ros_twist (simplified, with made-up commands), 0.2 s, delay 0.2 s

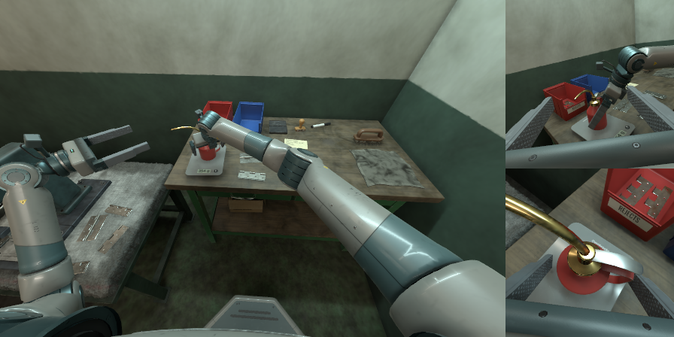R 765 261 60, 48 30 -83, 52 -85 0, 128. L 572 423 256, 77 -63 -7, -64 -77 -1, 128. Camera 136 8 589, 69 4 -72, 6 -100 0

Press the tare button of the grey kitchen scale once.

right_twist: {linear: {x: -0.089, y: -0.054, z: 0.029}, angular: {x: 0.00, y: 0.00, z: 0.00}}
right_gripper: {position: 0.128}
left_twist: {linear: {x: 0.000, y: 0.000, z: 0.000}, angular: {x: 0.00, y: 0.00, z: 0.00}}
left_gripper: {position: 0.128}
